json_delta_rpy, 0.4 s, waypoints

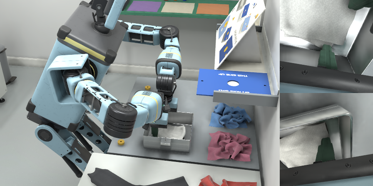R 369 -195 19, 1 13 -99, -100 6 0, 0. L 402 -95 24, 0 0 -100, -100 5 0, 0. Base. Camera 498 -1455 1041, -13 84 -53, 99 13 -2

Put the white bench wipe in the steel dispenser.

{"right": {"position": {"x": 0.0, "y": 0.0, "z": -2.0}, "rotation": {"roll": 0.0, "pitch": 0.1, "yaw": 0.0}}, "left": {"position": {"x": 0.3, "y": 0.4, "z": -6.4}}}
